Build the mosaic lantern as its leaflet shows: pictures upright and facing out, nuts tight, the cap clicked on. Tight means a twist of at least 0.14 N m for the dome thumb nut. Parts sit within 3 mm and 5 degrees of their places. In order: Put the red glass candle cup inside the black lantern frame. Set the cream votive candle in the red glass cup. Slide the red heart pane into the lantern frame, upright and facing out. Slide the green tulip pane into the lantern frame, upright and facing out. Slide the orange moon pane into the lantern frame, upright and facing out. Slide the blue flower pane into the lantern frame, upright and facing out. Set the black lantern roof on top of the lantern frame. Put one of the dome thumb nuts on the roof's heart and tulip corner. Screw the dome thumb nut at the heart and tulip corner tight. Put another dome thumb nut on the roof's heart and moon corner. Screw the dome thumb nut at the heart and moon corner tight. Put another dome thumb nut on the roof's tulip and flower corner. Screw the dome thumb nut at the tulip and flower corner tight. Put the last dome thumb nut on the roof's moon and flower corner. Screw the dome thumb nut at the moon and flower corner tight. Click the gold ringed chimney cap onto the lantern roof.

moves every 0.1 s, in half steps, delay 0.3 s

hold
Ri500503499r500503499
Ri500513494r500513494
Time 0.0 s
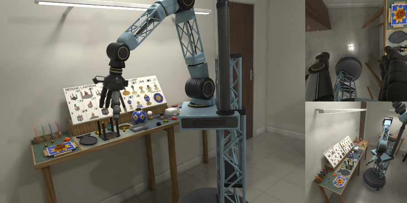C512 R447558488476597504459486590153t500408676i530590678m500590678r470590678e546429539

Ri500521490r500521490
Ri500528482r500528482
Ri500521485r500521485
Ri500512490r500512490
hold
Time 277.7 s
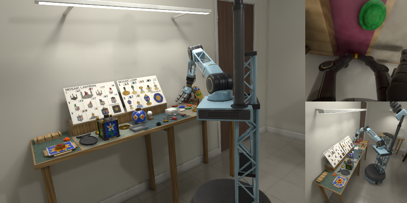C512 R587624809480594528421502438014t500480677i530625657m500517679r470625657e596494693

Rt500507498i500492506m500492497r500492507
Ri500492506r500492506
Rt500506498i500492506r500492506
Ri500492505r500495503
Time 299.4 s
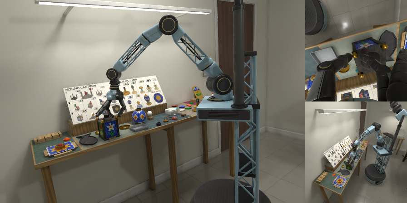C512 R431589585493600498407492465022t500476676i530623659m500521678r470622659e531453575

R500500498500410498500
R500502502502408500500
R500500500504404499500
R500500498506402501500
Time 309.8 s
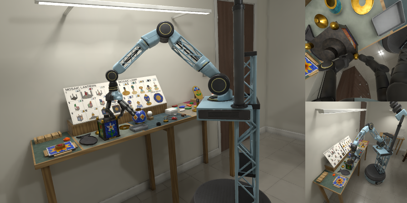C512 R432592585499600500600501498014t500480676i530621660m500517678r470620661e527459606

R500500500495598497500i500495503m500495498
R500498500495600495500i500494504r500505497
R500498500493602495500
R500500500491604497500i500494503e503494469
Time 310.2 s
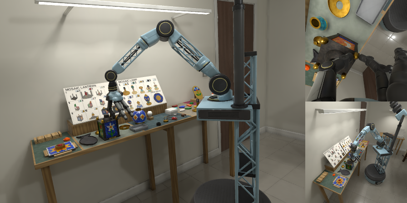C512 R432592585501600500581499441014t500480676i530613667m500517677r470608671e527458599

R502498500492604499500
R502498500494600499500
R502500500496596501500i500498501m500497499
R502500498498592500500r500499500
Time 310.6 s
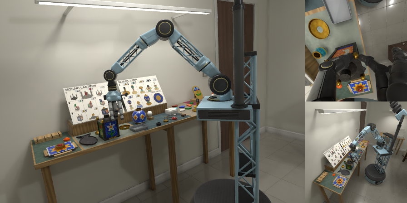C512 R431592585501600494517494402013t500480676i530607670m500516677r470612668e527457593

R503498495500588500500
R501500496500588500500r500498501
R501500496500588500500r500495503
R499500496500588500500r500494504e503498445
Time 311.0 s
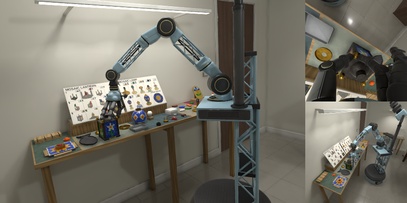C512 R431592586496600493447492416013t500480676i530603672m500516677r470612668e529455586

R499500496500588500500
R499500496500586500500r500496502
R499500496500586500500r500498501
R499500496502588500500
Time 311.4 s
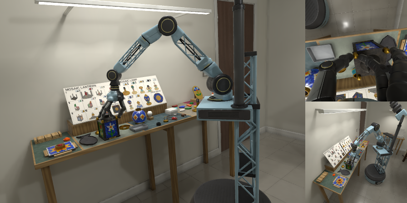C512 R432592586493600497406492467013t500480676i530602672m500516677r470607670e530454576

R500500498502588500500r500499500e498516438
R498502498502588502500t500505498
R498502498500588502500
R498502500500588500500
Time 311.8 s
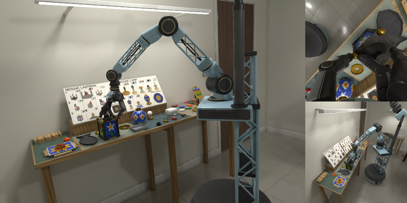C512 R432591586493600502406493532013t500480676i530602672m500516677r470604672e530455565

R498502500500588500500
R500502500502590500500
R500502502500592498500e484536448
R500502502498594498500
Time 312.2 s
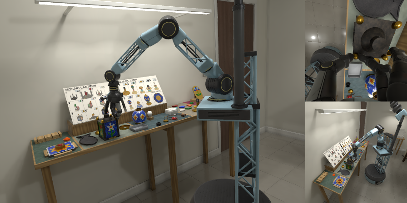C512 R432591586496600507446492584012t500481676i530602672m500516677r470603672e528460553

R500502502496596501500
R502502502496596503500
R502504502494598503500
R502504502494598503500
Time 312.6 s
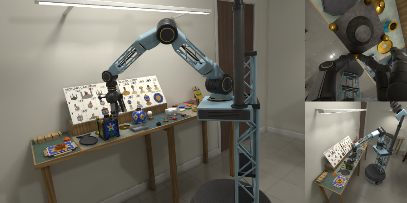C512 R432591586502600507513492599012t500481675i530602672m500517677r470603672e525466543

R502504502495600505500e495524468
R502504500495598507500
R504504497497594507500
R502504500499592504500
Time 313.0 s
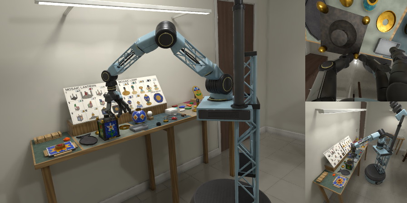C512 R432592586503600502576496564012t500481675i530602672m500517677r470603672e523471538

R502502500500588500500e495534458
R502502500500578498500
R502504500500538500500
R502502502500490500500t500503499
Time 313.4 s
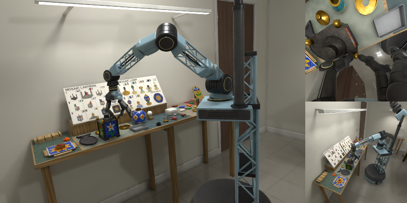C512 R432592586499600500600501498013t500481675i530602672m500517677r470603672e523476530

R502500502500448498500t500501500m500499500
R502496502502420498500t500499500m500501500
R503492504502408498500e506470536
R500490502501404496500t500499500m500501500e502474536
